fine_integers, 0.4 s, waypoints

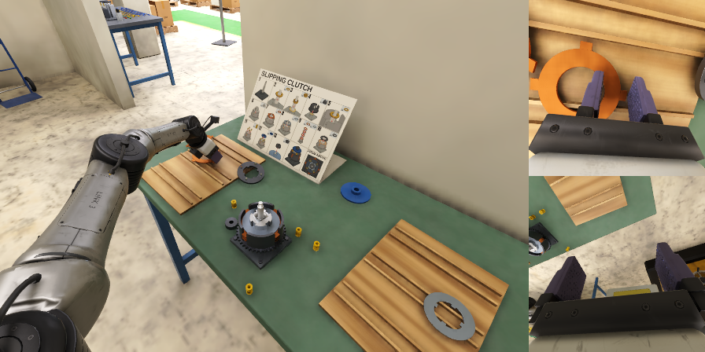R 534 1 436, 0 0 -100, 0 -100 0, 94. L 446 845 34, 47 11 -88, 25 -97 1, 35. Base. Camera 203 72 613, 39 65 -65, 86 -52 0
53368,97,43642,-31415,6,-1,9400,44606,84482,3413,-29709,-3827,-7669,3479,0,0,0

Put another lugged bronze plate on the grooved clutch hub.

53377,99,43652,-31414,7,-3,9400,44664,84468,3976,-29705,-3835,-7663,1791,-1,4,1
